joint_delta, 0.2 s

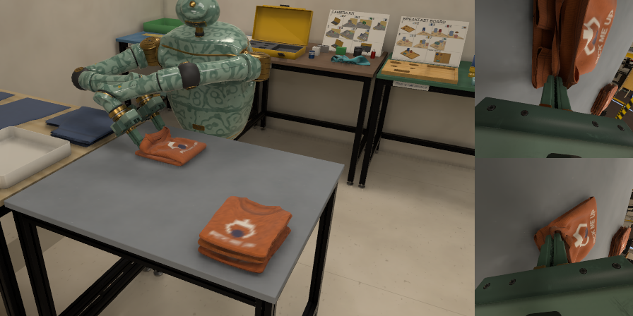R joints 84 42 -80 135 -134 68 -102, 409 -11 40, 14 64 -76, 1 76 65, 3. L joints 111 -23 -117 44 151 -141 -68, 550 -7 38, 0 64 -77, 9 76 64, 2. Torso joints 180. Base. Camera 1638 845 686, -81 -36 -45, -42 91 3

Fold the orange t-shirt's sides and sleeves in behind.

R501500501499502500499504 L500499500498501499499515 B500500500
